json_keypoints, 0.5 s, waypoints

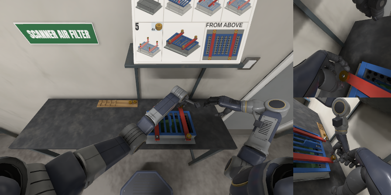R 453 -378 181, 21 31 -93, 53 76 38, 65, tips 15 7 124, 21 86 126, 4 87 125, -12 87 122, -28 89 109. L 547 -243 97, 0 0 -100, -79 62 0, 7, tips -1 -31 124, 32 -60 125, 6 -45 69, -10 -42 62, -22 -41 56. Base. Head 0 49. Camera 112 -3 685, 66 0 -75, 0 -100 0
{"right": {"points": [428.0, -415.3, 292.3, 430.8, -410.0, 165.2, 475.8, -345.9, 197.0], "thumb": [14.6, 6.9, 124.4], "index": [20.7, 86.2, 125.6], "middle": [4.2, 86.6, 125.2], "ring": [-12.5, 86.8, 121.9], "little": [-27.9, 89.1, 109.3]}, "left": {"points": [547.3, -243.3, 217.5, 536.4, -234.9, 97.5, 557.3, -251.3, 97.4], "thumb": [-0.9, -30.7, 124.3], "index": [31.8, -59.9, 125.4], "middle": [6.5, -44.6, 69.4], "ring": [-10.2, -42.0, 62.0], "little": [-21.8, -40.7, 56.1]}, "base": [0.0, 0.0, 0.000], "head": [0.001, 0.850]}

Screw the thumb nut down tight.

{"right": {"points": [427.8, -415.2, 292.5, 430.6, -409.8, 165.4, 475.5, -345.8, 197.1], "thumb": [14.5, 6.4, 124.3], "index": [20.7, 85.9, 125.6], "middle": [4.3, 86.6, 125.1], "ring": [-12.5, 86.6, 121.8], "little": [-27.9, 89.5, 109.0]}, "left": {"points": [547.4, -243.4, 217.6, 534.5, -233.6, 97.7, 559.4, -253.1, 97.5], "thumb": [17.4, -28.9, 123.5], "index": [15.8, -62.2, 124.6], "middle": [6.4, -44.7, 68.8], "ring": [-10.2, -42.0, 61.7], "little": [-21.4, -40.8, 56.1]}, "base": [0.0, -0.1, 0.000]}
